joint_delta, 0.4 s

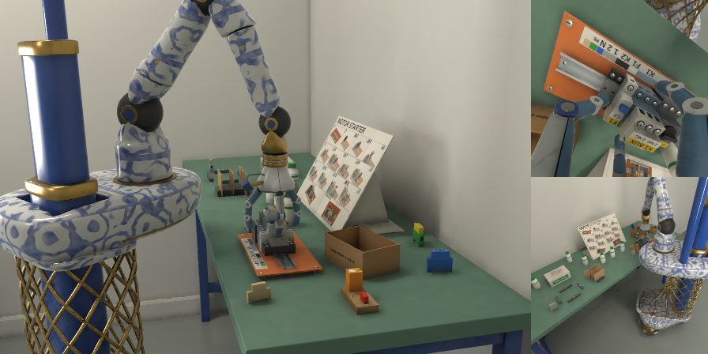R joints 66 30 2 129 -3 21 -116, 210 -313 77, -1 0 -100, 57 82 0, 88, tips 0 -25 147, 57 33 146, -57 33 146. Torso joints 546. Base. Camera -753 -1193 516, 71 67 -24, 68 -73 -2

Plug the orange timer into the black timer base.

R504472504502501527498496t500492500i493496500m507496500
